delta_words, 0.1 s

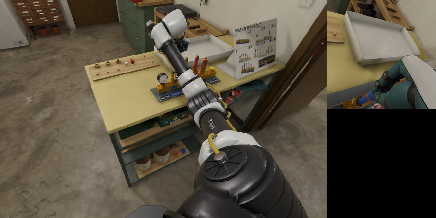R 68 393 715, 1 100 5, 31 -5 95, 0, tips 15 41 124, 24 49 125, 6 48 124, -10 41 61, -21 40 55. Base. Head -50 44. Camera 606, 3 73 68, 100 -3 0

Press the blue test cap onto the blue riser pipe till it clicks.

R up 11 away 2 ccw 1t501507497i499498499m500500499r500501499l500501499 B500500500 E501500
